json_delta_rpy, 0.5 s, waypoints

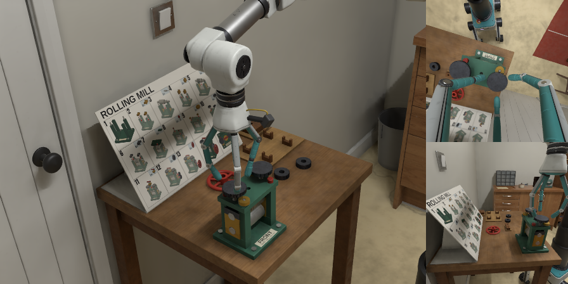R 504 89 205, 0 -1 -100, 59 80 0, 62, tips 0 -38 200, 33 18 200, -32 19 200. Base. Camera 198 1083 972, 28 -79 -54, -95 -30 -6

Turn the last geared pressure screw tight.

{"arm": {"position": {"x": -0.1, "y": -0.7, "z": -20.8}, "thumb": {"thumb_x": 0.0, "thumb_y": -0.1, "thumb_z": 0.0}, "index": {"index_x": 0.4, "index_y": 0.1, "index_z": 0.0}, "middle": {"middle_x": 0.0, "middle_y": 0.0, "middle_z": -0.1}}, "base": {"forward": -0.1, "left": 0.1, "turn_left": 0.0}}
